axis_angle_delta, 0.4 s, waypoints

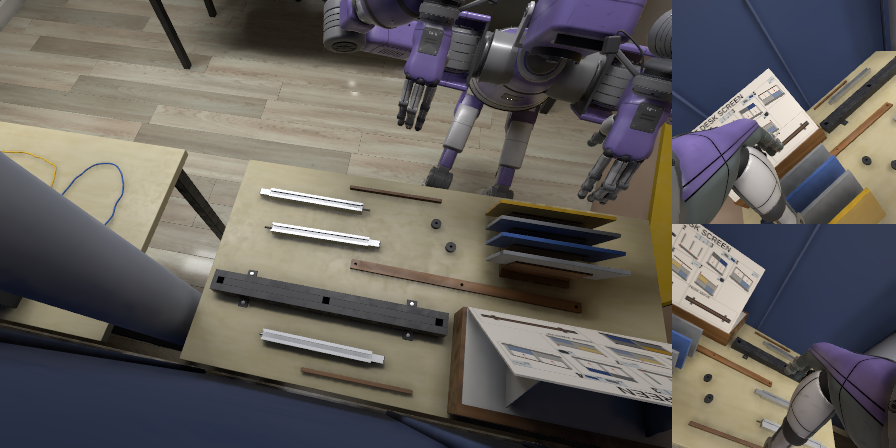R 423 -217 1090, 0 0 -100, 100 0 0, 96, tips 15 -12 123, 21 106 124, 4 106 125, -13 107 122. L 459 101 1071, 0 0 -100, -100 0 0, 96, tips 15 12 123, 21 -106 124, 4 -106 125, -13 -107 122. Base. Camera 960 -174 1657, -38 -18 -91, -35 94 -4

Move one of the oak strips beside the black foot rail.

right position: 0.0 0.0 0.0
left position: 0.0 0.0 0.0
base: 1.7 -3.9 0.7
